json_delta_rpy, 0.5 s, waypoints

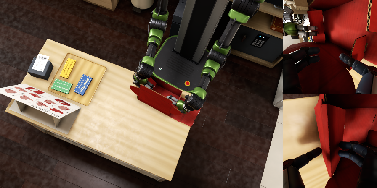R 569 -59 816, 10 37 -93, -7 93 36, 37, tips 0 -27 128, 12 28 128, -12 26 128. L 596 116 868, 11 -81 -58, 12 59 -80, 45, tips 0 31 130, 12 -30 130, -12 -30 130. Base. Camera 1128 227 2548, -28 -16 -95, -52 85 1

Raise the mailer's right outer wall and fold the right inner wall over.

{"right": {"position": {"x": -0.4, "y": -6.7, "z": -30.7}, "rotation": {"roll": -16.6, "pitch": -0.3, "yaw": -2.0}, "grip": 0.18, "thumb": {"thumb_x": 0.0, "thumb_y": 0.1, "thumb_z": 0.1}, "index": {"index_x": 0.0, "index_y": -8.1, "index_z": 1.7}, "middle": {"middle_x": 0.0, "middle_y": -9.4, "middle_z": 1.7}}, "left": {"position": {"x": -1.3, "y": -2.2, "z": -11.4}, "rotation": {"roll": -1.9, "pitch": 1.1, "yaw": -0.2}, "grip": 0.47, "thumb": {"thumb_x": 0.0, "thumb_y": 19.1, "thumb_z": 3.1}, "index": {"index_x": 0.0, "index_y": -0.5, "index_z": -0.1}, "middle": {"middle_x": 0.0, "middle_y": -0.5, "middle_z": -0.1}}}
